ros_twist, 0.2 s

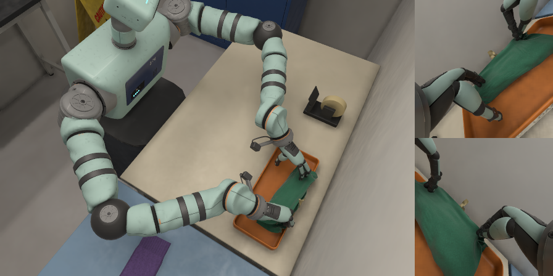R 705 -140 52, 31 20 -93, 92 17 34, 0, tips 9 40 104, 15 39 104, 1 42 107. L 655 11 46, 7 -4 -100, -99 8 -7, 70, tips 13 2 105, 18 -81 105, 4 -81 105. Base. Camera 654 -457 883, -28 44 -85, 85 52 -1

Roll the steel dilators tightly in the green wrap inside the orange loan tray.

right_twist: {linear: {x: -0.002, y: -0.001, z: 0.002}, angular: {x: 0.00, y: 0.00, z: 0.00}}
right_gripper: {position: 0.000}
right_thumb: {thumb_x: 0.000, thumb_y: 0.000, thumb_z: 0.000}
right_index: {index_x: 0.000, index_y: 0.000, index_z: 0.000}
right_middle: {middle_x: 0.000, middle_y: 0.000, middle_z: 0.000}
left_twist: {linear: {x: 0.003, y: -0.002, z: -0.030}, angular: {x: 0.00, y: 0.00, z: 0.00}}
left_gripper: {position: 0.070}
left_thumb: {thumb_x: 0.000, thumb_y: 0.000, thumb_z: 0.000}
left_index: {index_x: 0.000, index_y: 0.000, index_z: 0.000}
left_middle: {middle_x: 0.000, middle_y: 0.000, middle_z: 0.000}
cmd_vel: {linear: {x: 0.000, y: 0.000}, angular: {z: 0.00}}
